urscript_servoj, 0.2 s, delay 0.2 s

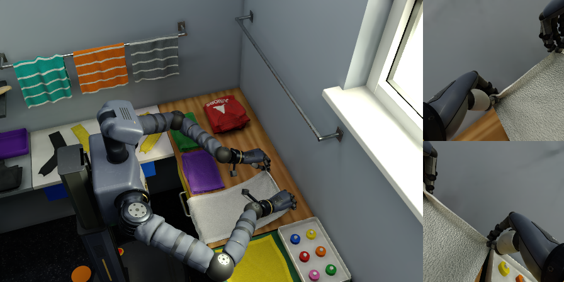R joints 75 44 -94 95 0 -36 88, 698 -149 909, 55 15 -82, 79 21 57, 0, tips 15 36 125, 21 49 125, 8 50 126, -13 47 122, -28 49 109. L joints 60 30 -76 97 -3 -57 76, 676 55 905, 57 -10 -82, -81 12 -58, 0, tips 16 -43 124, 22 -54 127, 3 -49 126, -12 -47 122, -28 -49 109. Torso joints 650. Base. Camera 119 -1082 2397, 18 67 -73, 97 -26 -1
servoj([1.3099, 0.7701, -1.6397, 1.6527, 0.0038, -0.6333, 1.5402]) # right
rq_move(255) # right
set_thumb([0.015, 0.036, 0.125]) # right
set_index([0.021, 0.049, 0.125]) # right
set_middle([0.008, 0.050, 0.126]) # right
set_ring([-0.013, 0.047, 0.122]) # right
set_little([-0.028, 0.049, 0.109]) # right
servoj([1.0437, 0.5153, -1.3195, 1.6890, -0.0596, -0.9942, 1.3339]) # left
rq_move(255) # left
set_thumb([0.016, -0.043, 0.124]) # left
set_index([0.022, -0.054, 0.127]) # left
set_middle([0.003, -0.049, 0.126]) # left
set_ring([-0.012, -0.047, 0.122]) # left
set_little([-0.028, -0.049, 0.109]) # left
set_torso([0.650])
set_base([0.000, 0.000, 0.0000])

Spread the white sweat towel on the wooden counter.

servoj([1.3869, 0.6184, -1.7599, 1.4066, 0.3031, -0.5699, 1.3968]) # right
set_thumb([0.020, 0.078, 0.101]) # right
set_index([0.018, 0.027, 0.114]) # right
set_middle([0.005, 0.038, 0.119]) # right
set_little([-0.028, 0.050, 0.109]) # right
servoj([1.1069, 0.4364, -1.3608, 1.4646, 0.1619, -0.9285, 1.2394]) # left
set_thumb([0.020, -0.082, 0.102]) # left
set_index([0.018, -0.028, 0.114]) # left
set_middle([0.005, -0.035, 0.118]) # left
set_base([0.000, 0.000, -0.0003])
